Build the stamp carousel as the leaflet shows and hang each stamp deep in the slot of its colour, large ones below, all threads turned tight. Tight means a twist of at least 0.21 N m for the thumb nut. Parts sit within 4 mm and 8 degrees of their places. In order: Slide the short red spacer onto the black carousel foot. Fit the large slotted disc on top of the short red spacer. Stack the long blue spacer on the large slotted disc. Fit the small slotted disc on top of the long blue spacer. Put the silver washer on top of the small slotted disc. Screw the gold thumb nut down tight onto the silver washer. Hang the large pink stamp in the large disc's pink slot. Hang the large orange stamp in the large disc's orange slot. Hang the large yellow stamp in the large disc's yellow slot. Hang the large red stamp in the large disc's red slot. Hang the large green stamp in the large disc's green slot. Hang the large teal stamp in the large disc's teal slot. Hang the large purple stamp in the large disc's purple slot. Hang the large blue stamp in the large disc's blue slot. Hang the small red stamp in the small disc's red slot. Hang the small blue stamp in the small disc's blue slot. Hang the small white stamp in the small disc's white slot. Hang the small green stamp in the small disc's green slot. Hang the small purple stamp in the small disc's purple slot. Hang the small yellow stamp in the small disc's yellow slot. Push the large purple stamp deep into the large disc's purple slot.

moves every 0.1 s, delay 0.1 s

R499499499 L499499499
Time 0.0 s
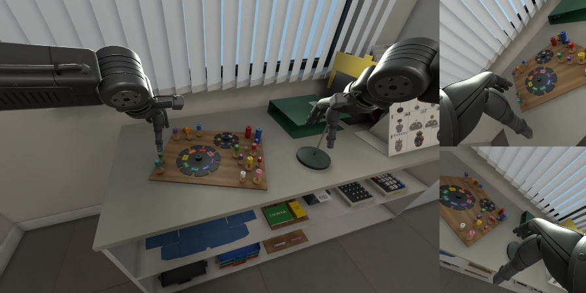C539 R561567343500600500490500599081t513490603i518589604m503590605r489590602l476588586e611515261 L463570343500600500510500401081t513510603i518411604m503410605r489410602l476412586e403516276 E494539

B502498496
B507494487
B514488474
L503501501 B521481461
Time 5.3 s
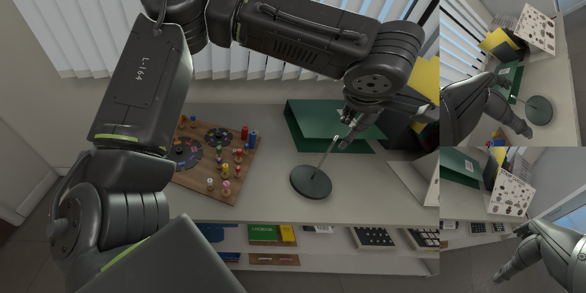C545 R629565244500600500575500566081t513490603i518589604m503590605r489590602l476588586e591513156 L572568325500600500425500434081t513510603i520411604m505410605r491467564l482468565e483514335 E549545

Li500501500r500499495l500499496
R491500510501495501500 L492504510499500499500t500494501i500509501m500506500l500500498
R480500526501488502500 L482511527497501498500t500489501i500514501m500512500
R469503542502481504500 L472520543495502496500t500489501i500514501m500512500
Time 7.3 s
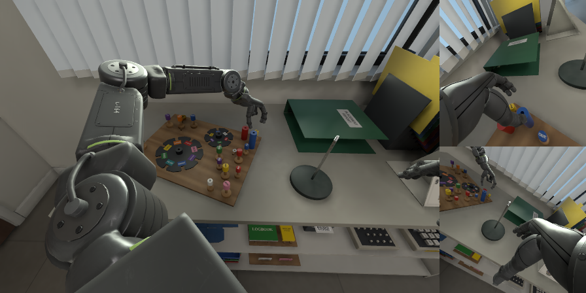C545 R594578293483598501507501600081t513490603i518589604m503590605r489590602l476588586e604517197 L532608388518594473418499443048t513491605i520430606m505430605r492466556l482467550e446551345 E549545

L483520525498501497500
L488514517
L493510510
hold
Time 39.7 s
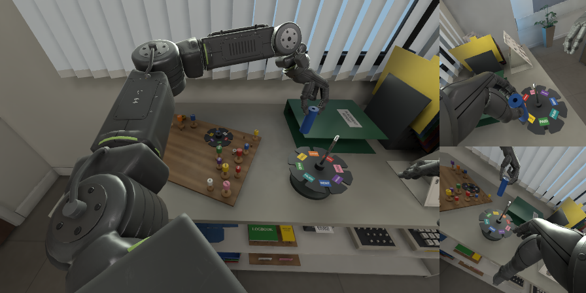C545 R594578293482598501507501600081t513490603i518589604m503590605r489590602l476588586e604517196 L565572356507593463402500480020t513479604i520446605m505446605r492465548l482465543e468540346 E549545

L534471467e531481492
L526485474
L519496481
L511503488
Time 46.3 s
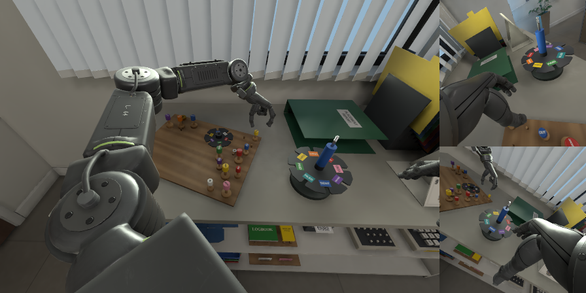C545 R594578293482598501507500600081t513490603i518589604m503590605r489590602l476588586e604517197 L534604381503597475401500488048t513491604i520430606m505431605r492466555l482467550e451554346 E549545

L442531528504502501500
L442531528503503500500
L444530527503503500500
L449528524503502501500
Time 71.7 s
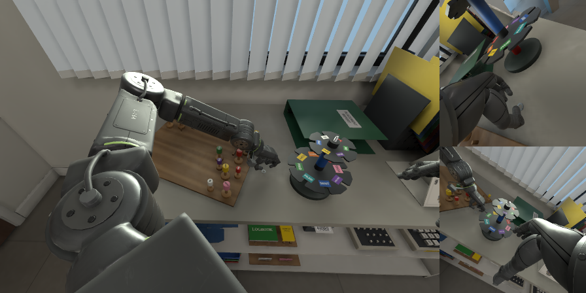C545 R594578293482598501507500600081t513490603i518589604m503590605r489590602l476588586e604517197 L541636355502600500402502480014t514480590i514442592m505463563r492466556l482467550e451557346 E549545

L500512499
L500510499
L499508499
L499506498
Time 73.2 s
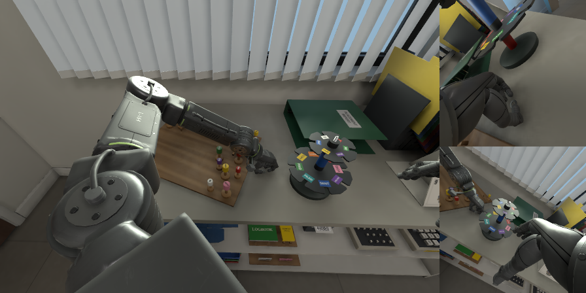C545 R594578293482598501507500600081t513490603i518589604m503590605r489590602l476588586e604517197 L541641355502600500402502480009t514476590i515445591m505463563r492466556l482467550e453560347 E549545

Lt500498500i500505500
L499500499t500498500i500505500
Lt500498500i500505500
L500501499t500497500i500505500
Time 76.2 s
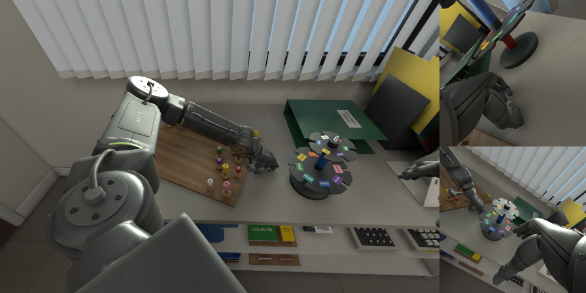C545 R594578293482598501507500600081t513490603i518589604m503590605r489590602l476588586e604517197 L541641354502600500402502480015t514481591i514442592m505464562r492467553l482467549e453560346 E549545

L499484499t500499500
L499483499t500496500
L499485499
L500488499
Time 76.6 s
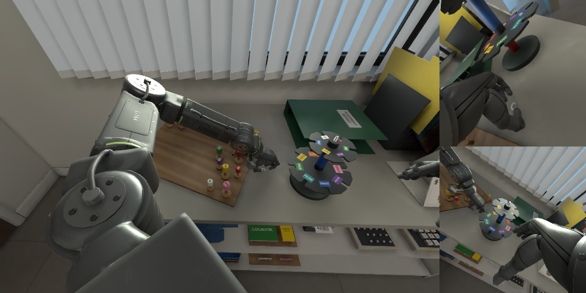C545 R594578293482598501507500600081t513490603i518589604m503590605r489590602l476588586e604517197 L541637354502600500402502480018t514483591i514441592m505464562r492467555l482467550e451558346 E549545

L500491499
L500494499
L500496499
hold
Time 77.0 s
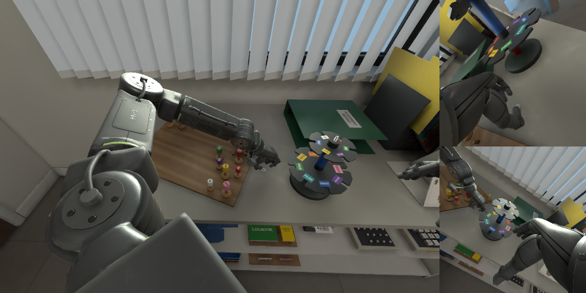C545 R594578293482598501507500600081t513490603i518589604m503590605r489590602l476588586e604517197 L541634354502600500402502480015t514480590i514441592m505464562r492467555l482467550e450557346 E549545

hold
hold
L500505503
L501511506
L501515506
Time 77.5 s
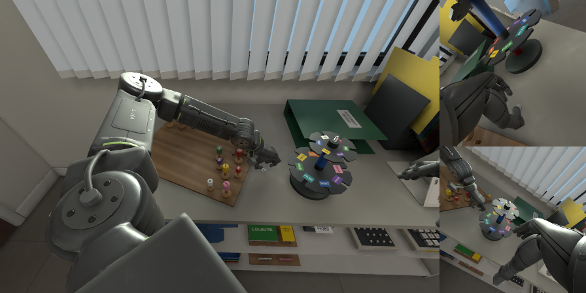C545 R594578293482598501507500600081t513490603i518589604m503590605r489590602l476588586e604517197 L541634355502600500402502480015t514480590i514441592m505464562r492467555l482467550e450557346 E549545

L501515503
L500513501
L499510500
L499507499
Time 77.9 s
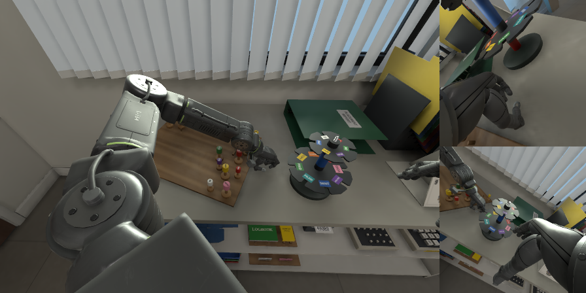C545 R594578293482598501507500600081t513490603i518589604m503590605r489590602l476588586e604517197 L542638356502600500402502480015t514480590i514441592m505464562r492467555l482467550e452559346 E549545

L499505499
L500503499
hold
hold
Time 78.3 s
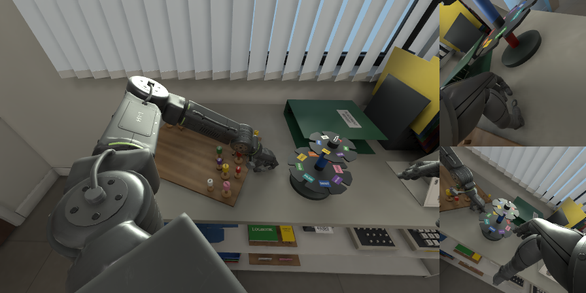C545 R594578293482598501507500600081t513490603i518589604m503590605r489590602l476588586e604517197 L541641357502600500402502480015t514480590i514441592m505464562r492467555l482467550e453560346 E549545

hold
Lt501497500i501505500
hold
Lt500497500
L500501499t500497500i500505500
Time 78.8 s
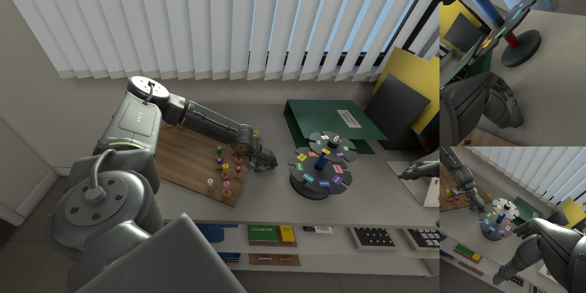C545 R594578293482598501507500600081t513490603i518589604m503590605r489590602l476588586e604517197 L542641357502600500402502480011t515478590i515445591m505464562r492467555l482467550e453560346 E549545

Lt500497500i500505500
Lt500497500
Lt500497500i500504500
Lt500497500i500504500
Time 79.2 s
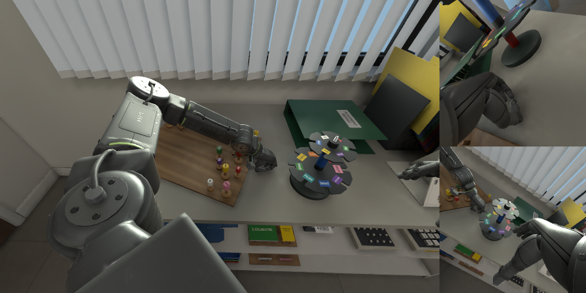C545 R594578293482598501507500600081t513490603i518589604m503590605r489590602l476588586e604517197 L542641357502600500402502480005t515475590i515450591m505464562r492467555l482467550e453560347 E549545

Lt500497501i500504501
Lt500497501i500504501
Lt500497500i500504500
Lt500496500i500504500
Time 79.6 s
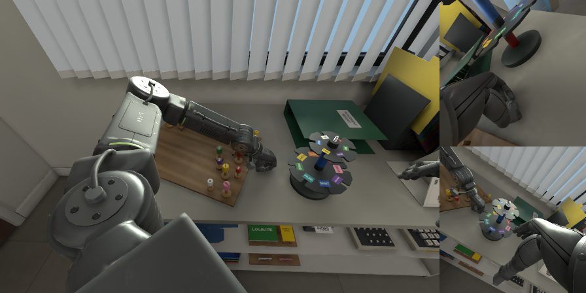C545 R594578293482598501507500600081t513490603i518589604m503590605r489590602l476588586e604517197 L542641357502600500402502480000t514471591i516455592m505464562r492467555l482467550e453560347 E549545

Lt500496500
Lt500496500
Lt500496500i500501500
Lt500496500
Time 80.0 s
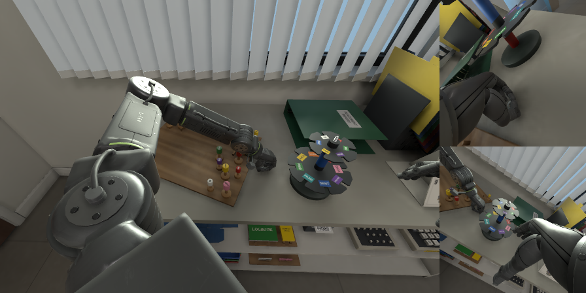C545 R594578293482598501507500600081t513490603i518589604m503590605r489590602l476588586e604517197 L542641357502600500402502480000t514467590i516457591m505464562r492467555l482467550e453560347 E549545

L499500499t500498500i500500501
Lt501498499i501503499m500500499l500500499
L499501499t501496497i501506497m500500497r500500498l501500498
hold
Lm500500497r500500497l501500498
Lm500500497l500500498
Lt501495498r500500498l500500498
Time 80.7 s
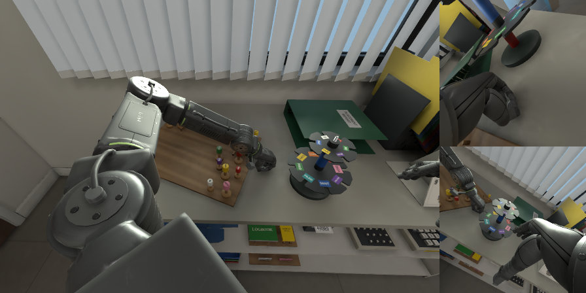C545 R594578293482598501507500600081t513490603i518589604m503590605r489590602l476588586e604517197 L542641357502600500402502480000t514467590i516458591m505464558r492467552l483467547e453560346 E549545

Lm500500497r500500498l500500498
Lr500500498
Lm500500497r500500498l500499498
Lr500500498
Lt501497498i501502498m500500499l500500499
L500499499t500504501i499495500m500500502r500500501l500500501
Lt500511501i498486501m500500506r500500503l500501505
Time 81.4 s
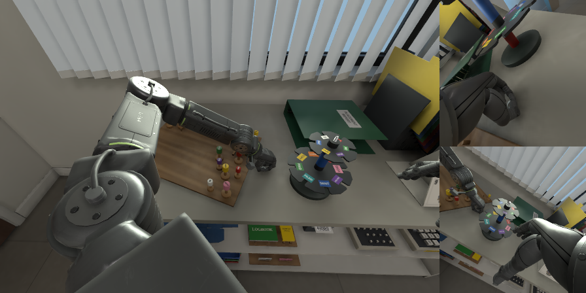C545 R594578293482598501507500600081t513490603i518589604m503590605r489590602l476588586e604517197 L542641357502600500402502480000t515466590i517458591m505464554r492467549l482466544e453560346 E549545

L500498499t499513501i498484501m500500507r499498505
Lt499513501m500500506r499499504
L499498499t500510500i499494500
L499494499t500507500r500500502l500500501
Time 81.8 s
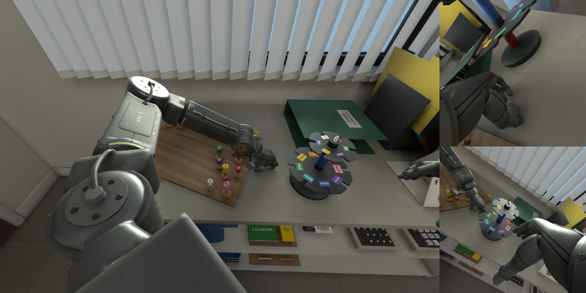C545 R594578293482598501507500600081t513490603i518589604m503590605r489590602l476588586e604517197 L542641356502600500402502480014t514479591i515442592m505464562r491466554l482467549e453560346 E549545

L500488499t500504500
L500484499t500498500r500500501
L500483499t500496500
L499485499
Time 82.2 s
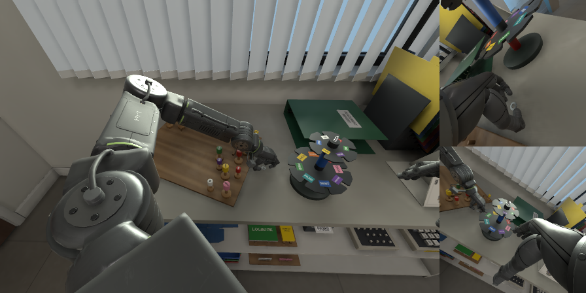C545 R594578293482598501507500600081t513490603i518589604m503590605r489590602l476588586e604517197 L542637356502600500402502480018t514483591i514441591m505464562r492466555l482467550e452559346 E549545

L500488499
L500491499
L500494499
hold
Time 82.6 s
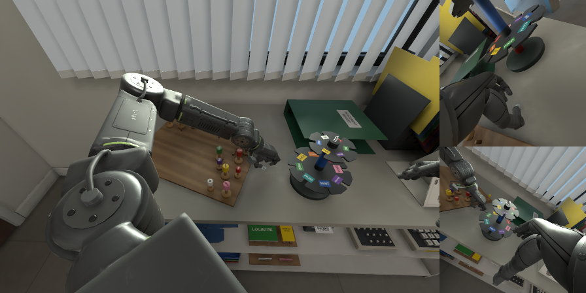C545 R594578293482598501507500600081t513490603i518589604m503590605r489590602l476588586e604517197 L542634357502600500402502480015t514480590i514441591m505464562r491466555l482467550e451558346 E549545

hold
hold
hold
L500505503
L501511506
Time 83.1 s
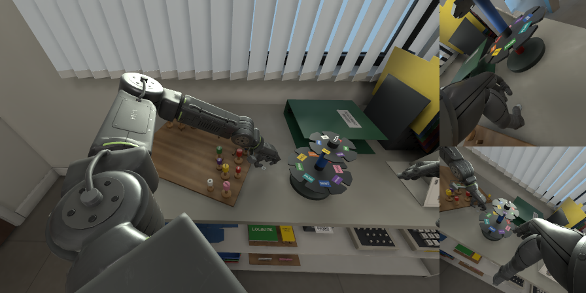C545 R594578293482598501507500600081t513490603i518589604m503590605r489590602l476588586e604517197 L542634357502600500402502480015t514480590i514441591m505464562r491466555l482467550e451558346 E549545

L501515506
L501515504
L500512501
L500510500
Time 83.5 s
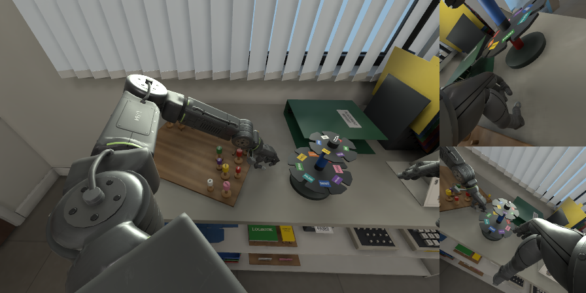C545 R594578293482598501507500600081t513490603i518589604m503590605r489590602l476588586e604517197 L542638359502600500402502480015t514480590i514441591m505464562r491466555l482467550e452559346 E549545

L499507499
L500505499
L500503499
hold
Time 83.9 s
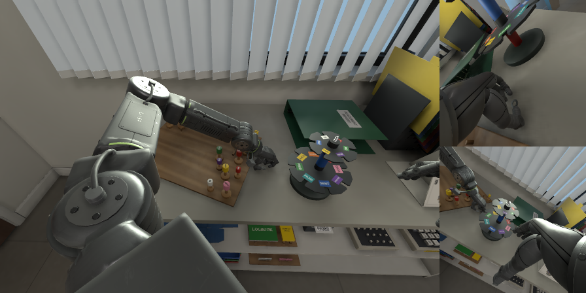C545 R594578293482598501507500600081t513490603i518589604m503590605r489590602l476588586e604517197 L542640359502600500402502480015t514480590i514441591m505464562r491466555l482467550e453560346 E549545

hold
Lt500501500i500501500
Lt500498499i500503499m500500499r500500499l501500499
Lt500496499i501505498m500500497r500500497l501500498
Li501505499
Lt500501501i500498501m500500501r500500501l500500501
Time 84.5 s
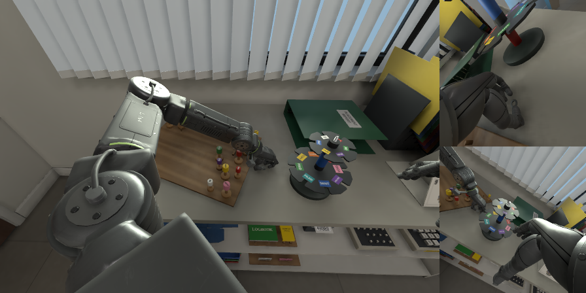C545 R594578293482598501507500600081t513490603i518589604m503590605r489590602l476588586e604517197 L542641359502600500402502480013t514479590i514444590m505464561r491466554l482467549e454560347 E549545

Lt500498501i500503502
hold
Lt500497500r500500501
Lt501496500i501505500
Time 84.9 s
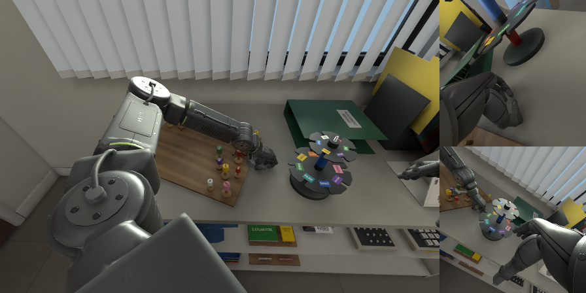C545 R594578293482598501507500600081t513490603i518589604m503590605r489590602l476588586e604517197 L542641359502600500402502480009t514476590i515447592m505464562r492466555l482467550e454560347 E549545

L499501499i501505500
Lt500497500i500505500
Lt500501499i500501499
Lt500498498i500503498m500500499r500500499l500500499
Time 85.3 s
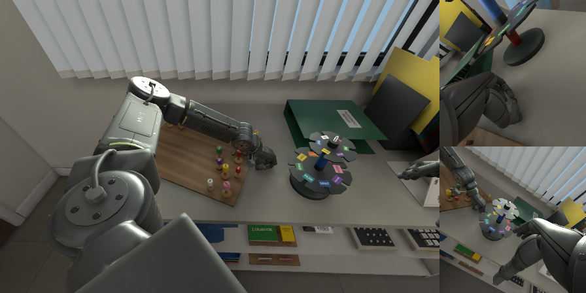C545 R594578293482598501507500600081t513490603i518589604m503590605r489590602l476588586e604517197 L542641359503600500402503480005t514474591i515450592m505464562r492466555l482467550e454560347 E549545

L499501499t501496497i501504497m500500497r500500497l501500498
Lt501496498i501504498
Lt501495498i501505498m500500497l501500498
L500501499t500496499m500500497r500500498l501500498
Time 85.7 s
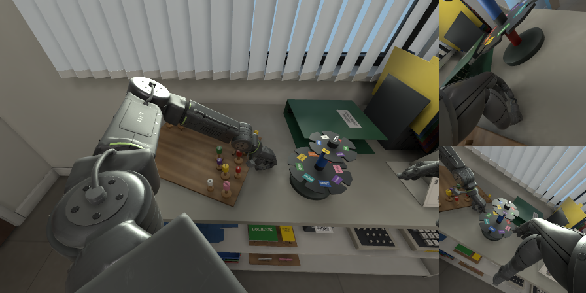C545 R594578293482598501507500600081t513490603i518589604m503590605r489590602l476588586e604517197 L542641359502600500402502480005t515474590i515450591m505464560r492466553l483467548e454560347 E549545

Lr500500498
Lm500500497r500500498l500500498
hold
Lm500500497r500500498l500500498
hold
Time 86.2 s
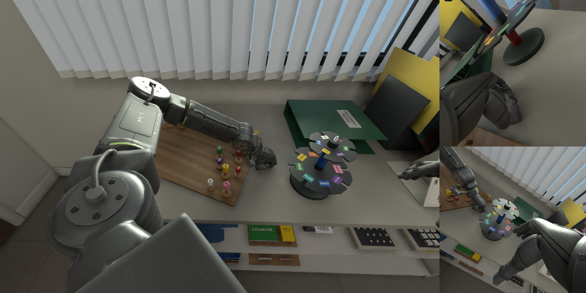C545 R594578293482598501507500600081t513490603i518589604m503590605r489590602l476588586e604517197 L542641359502600500402502480005t515474590i515450591m505464555r492466550l482467546e454560347 E549545

hold
L500498499m500499499r500499498l500499499
L500496499
L500493499
L500491499
